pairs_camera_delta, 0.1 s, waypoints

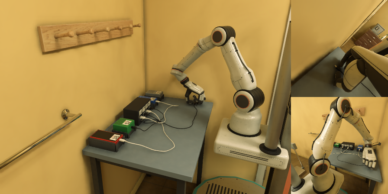R 361 57 1567, 2 93 36, 99 4 -16, 9, tips 25 45 155, 25 88 156, 9 62 105, -14 58 93, -31 56 85. Base. Camera 620, -2 -93 -36

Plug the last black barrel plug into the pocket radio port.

position x=+0 y=+1 z=+0 rotation rx=-0.1 ry=-0.1 rz=+0.1 grip=-5 thumb thumb_x=-1 thumb_y=+4 thumb_z=+0 index index_x=+0 index_y=-4 index_z=+1 middle middle_x=+0 middle_y=+0 middle_z=+0 ring ring_x=+0 ring_y=+0 ring_z=+0 little little_x=+0 little_y=+0 little_z=+0 | base forward=+0 left=+0 turn_left=+0.0
